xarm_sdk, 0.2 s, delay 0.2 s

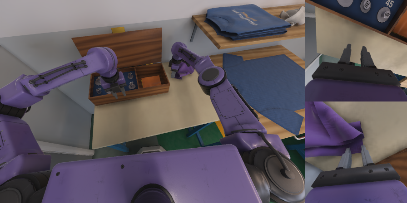R 683 -225 14, 0 0 -100, -93 36 0, 32. L 429 133 166, 0 0 -100, 29 -96 0, 32. Base. Head -6 60. Camera 116 -6 608, 50 -5 -87, -10 -100 0
right.set_servo_cartesian([682.7, -224.6, 13.7, 179.9, 0.0, -111.1])
right.set_gripper_position(289)
left.set_servo_cartesian([428.6, 132.5, 165.5, 179.8, -0.1, 17.0])
left.set_gripper_position(286)
base.move(0.0, 0.0, 0.0)
head.move(-5.6, 60.2)

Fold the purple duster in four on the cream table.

right.set_servo_cartesian([682.8, -224.6, 11.6, 179.8, 0.0, -111.1])
right.set_gripper_position(199)
left.set_servo_cartesian([429.4, 132.2, 165.0, 179.8, -0.1, 17.0])
